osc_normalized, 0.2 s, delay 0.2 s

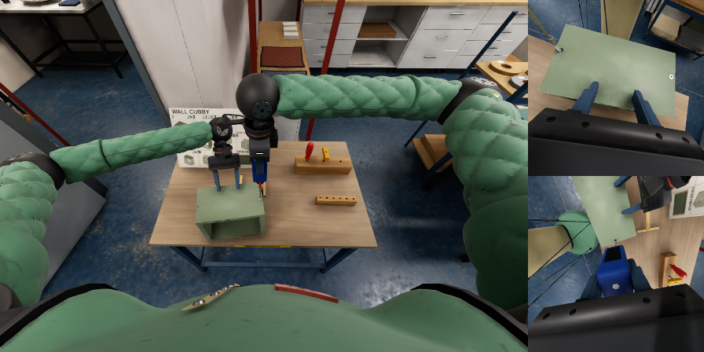R 494 13 412, 0 0 -100, 100 4 0, 42. L 538 135 215, -65 -9 -76, -14 99 0, 60. Base. Head 0 54. Camera 135 1 860, 58 0 -82, 0 -100 0

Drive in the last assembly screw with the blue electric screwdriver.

[-0.001, -0.001, -0.008, 0.000, 0.000, 0.000, 0.97, 0.000, 0.000, 0.000, 0.000, 0.000, 0.000, -0.10, 0.000, 0.000, 0.000, 0.000, 0.000]
